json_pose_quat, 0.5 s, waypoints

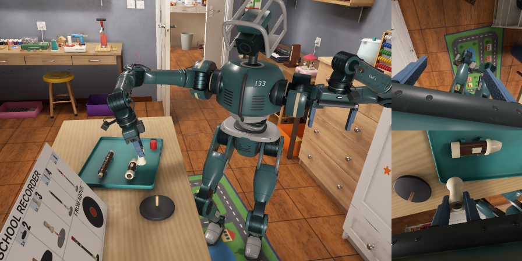R 506 -268 138, -18 26 -95, -85 -53 2, 26. L 300 338 293, 0 0 -100, 27 -96 0, 110. Base. Camera 1323 271 718, -83 -33 -45, -39 92 4
{"right": {"position": [0.506, -0.268, 0.138], "rotation": [0.071, -0.862, 0.481, 0.144], "gripper": 0.026}, "left": {"position": [0.300, 0.338, 0.293], "rotation": [0.000, 0.991, 0.135, 0.002], "gripper": 0.110}, "base": [0.000, 0.000, 0.000]}

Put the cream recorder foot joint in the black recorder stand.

{"right": {"position": [0.604, -0.146, 0.137], "rotation": [0.089, -0.806, 0.569, 0.132], "gripper": 0.000}, "left": {"rotation": [0.001, 0.991, 0.135, 0.001]}}
